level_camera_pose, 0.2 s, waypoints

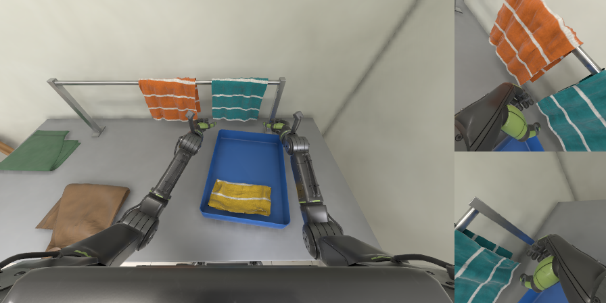R 199 497 559, -65 30 70, 76 27 60, 39, tips 15 20 125, 21 74 125, 4 74 125, -13 75 122, -28 77 109. L -83 496 560, 66 31 69, 75 -26 -61, 39, tips 15 -19 124, 20 -74 125, 4 -74 125, -13 -75 122, -28 -77 110. Base. Head 0 52. Camera 651, 0 79 61, 100 0 0
R550624390435530570576527560039t500500500i500500500m500500500r500500500l500500500 L479624390566531569575474439039t500500500i500500500m500500500r500500500l500500500 B500500500 E500500

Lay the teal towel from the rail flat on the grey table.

R548625391436530571577526558039 L479625392565530570576474441040
